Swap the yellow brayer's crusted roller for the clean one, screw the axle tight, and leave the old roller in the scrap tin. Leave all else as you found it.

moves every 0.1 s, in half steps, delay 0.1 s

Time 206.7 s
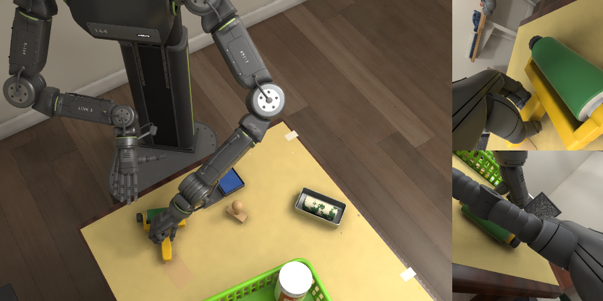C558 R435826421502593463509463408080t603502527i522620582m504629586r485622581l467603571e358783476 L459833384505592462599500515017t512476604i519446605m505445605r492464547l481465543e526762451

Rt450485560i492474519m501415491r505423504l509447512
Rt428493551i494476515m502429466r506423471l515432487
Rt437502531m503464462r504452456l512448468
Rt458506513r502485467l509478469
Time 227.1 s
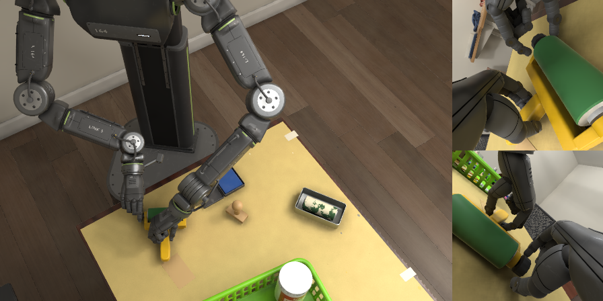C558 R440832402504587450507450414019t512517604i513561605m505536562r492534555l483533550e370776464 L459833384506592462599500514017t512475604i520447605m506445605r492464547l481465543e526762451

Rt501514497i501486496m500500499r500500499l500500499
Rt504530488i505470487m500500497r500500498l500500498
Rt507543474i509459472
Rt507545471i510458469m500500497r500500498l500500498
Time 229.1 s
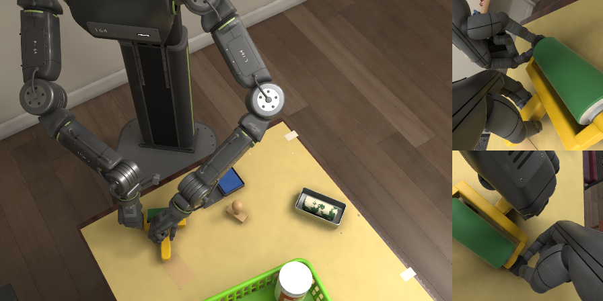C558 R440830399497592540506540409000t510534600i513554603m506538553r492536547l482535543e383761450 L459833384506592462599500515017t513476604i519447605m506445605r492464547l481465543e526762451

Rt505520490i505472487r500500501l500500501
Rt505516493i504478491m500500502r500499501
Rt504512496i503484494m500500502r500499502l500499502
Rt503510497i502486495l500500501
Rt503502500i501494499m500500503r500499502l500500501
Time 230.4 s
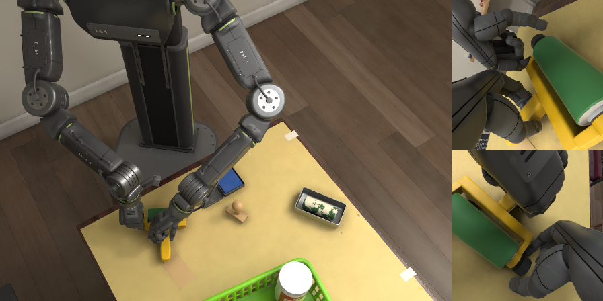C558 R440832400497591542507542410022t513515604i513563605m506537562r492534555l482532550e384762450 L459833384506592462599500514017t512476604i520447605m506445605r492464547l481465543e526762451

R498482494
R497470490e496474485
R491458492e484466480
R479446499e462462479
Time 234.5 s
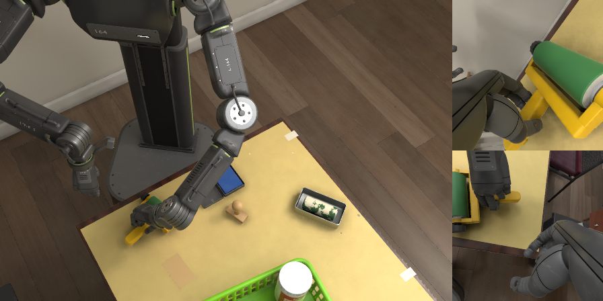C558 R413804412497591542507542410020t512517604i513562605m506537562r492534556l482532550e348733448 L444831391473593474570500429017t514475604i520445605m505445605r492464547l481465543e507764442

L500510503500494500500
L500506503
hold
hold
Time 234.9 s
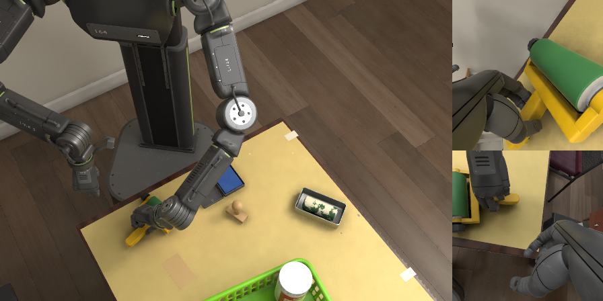C558 R413804412497591542507542410020t512517604i513562605m506537562r492534556l482532550e348733448 L444833391474593473572500431017t513475604i520445605m505445606r492464547l481465543e507765442

hold
L500500503t499479492i499511496m500511495
Lt500493498i500504499m500504499
Lt500501500i500499500m500499500
Lt500501500i500498500
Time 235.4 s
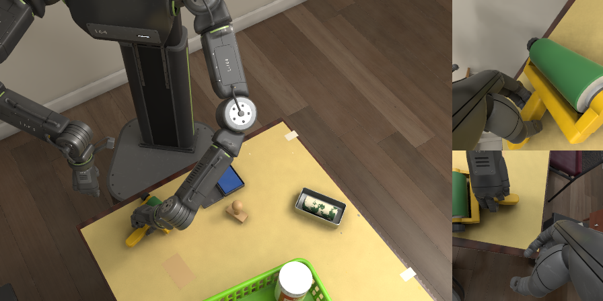C558 R413804412497591542507542410020t512517604i513562605m506537562r492534556l482532550e348733448 L444833391474593473572500431018t513476604i520445605m505445606r492464547l481465543e507765442

Lt500501500i500498500m500498500
Lt500501500i500498500m500498500
Lt500505500i500495500m500494500r500501501l500500501
Lt499508500i500493500m500493499r500502503
Lt499507500i500495500r500501505l501502504
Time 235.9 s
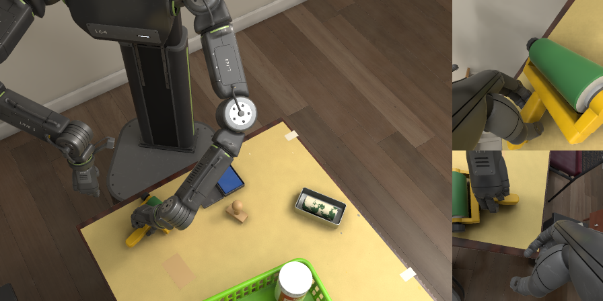C558 R413804412497591542507542410020t512517604i513562605m506537562r492534556l482532550e348733448 L444833391474593473572500431024t513479604i520442605m505441606r492465547l481465543e507765442

Lr500501504l501502505
L498496501t500501500
L498490501r500500502
L500480503m500501500r500500502l500500501
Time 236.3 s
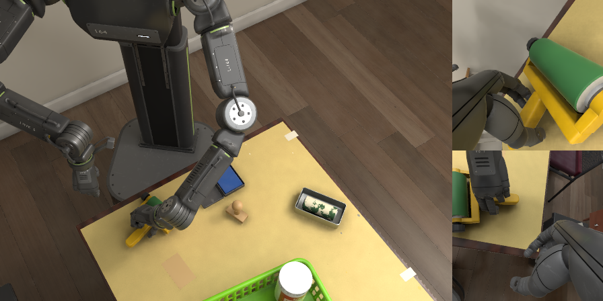C558 R413804412497591542507542410020t512517604i513562605m506537562r492534556l482532550e348733448 L444833391474593473572500431036t513485604i520437605m505436605r492466552l482467547e507765442

L500464503l500500501e516480492
L501448502r500500502l500500501
L501440502l500500501
L504440502r500500502l500500501
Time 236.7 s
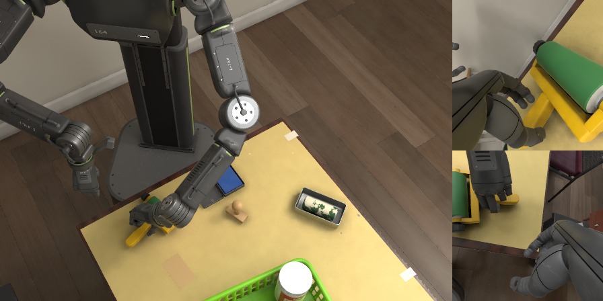C558 R413804412497591542507542410020t512517604i513562605m506537562r492534556l482532550e348733448 L444829391474593473572500431036t513485604i520437605m505437605r492466554l482467549e510763441

L514442499
L526442494
L538436490
L545432489
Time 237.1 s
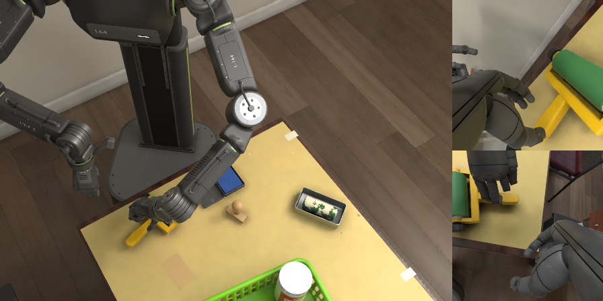C558 R413804412497591542507542410020t512517604i513562605m506537562r492534556l482532550e348733448 L445820390474593473572500431036t513485604i520437605m505437605r492466556l482467550e514759441

L541438490
L532452492
L517472496
L509484498
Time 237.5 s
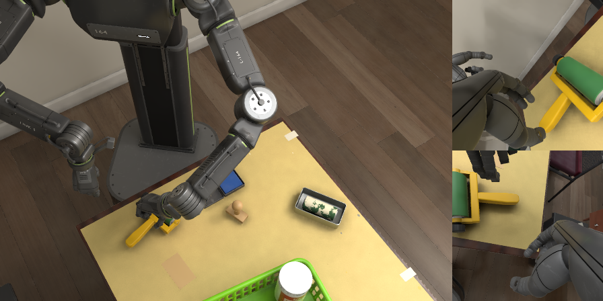C558 R413804412497591542507542410020t512517604i513562605m506537562r492534556l482532550e348733448 L451811388474593473572500431036t513485604i520437605m505437605r492466556l482467550e519755441

hold
hold
L500498503
hold
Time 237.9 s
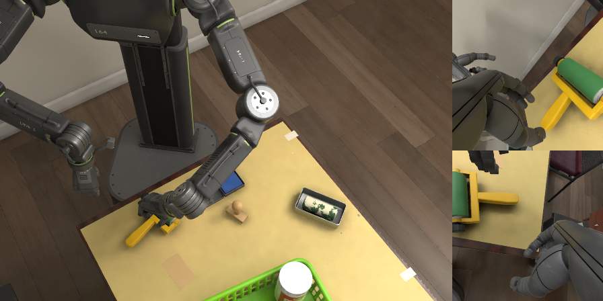C558 R413804412497591542507542410020t512517604i513562605m506537562r492534556l482532550e348733448 L453809388474593473572500431036t513485604i520437605m505437605r492466556l482467550e520754441

hold
hold
hold
hold
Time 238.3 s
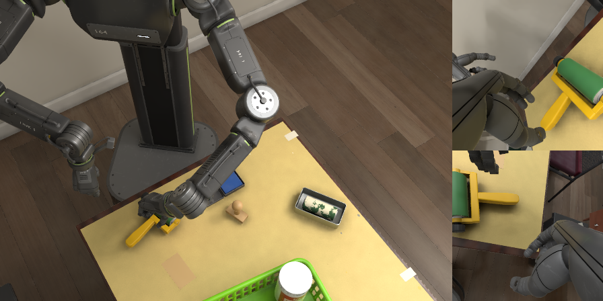C558 R413804412497591542507542410020t512517604i513562605m506537562r492534556l482532550e348733448 L453809388474593473572500431036t513485604i520437605m505437605r492466556l482467550e520754441

hold
hold
hold
hold
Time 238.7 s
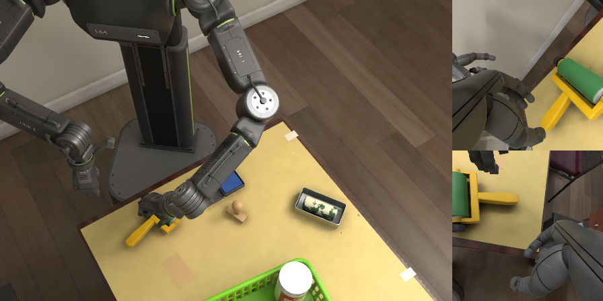C558 R413804412497591542507542410020t512517604i513562605m506537562r492534556l482532550e348733448 L453809388474593473572500431036t513485604i520437605m505437605r492466556l482467550e520754441

done
